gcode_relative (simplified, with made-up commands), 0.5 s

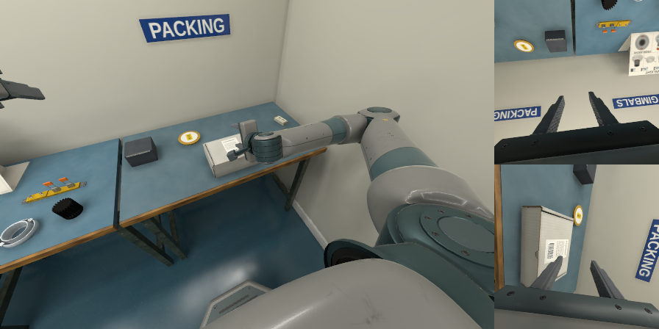R 631 -231 991, 88 -2 -47, 47 -1 88, 70. L 657 264 1239, 89 4 -46, -6 100 -3, 60. Base. Camera 126 -34 1411, 61 -29 -74, -43 -90 0

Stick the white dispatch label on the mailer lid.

M2
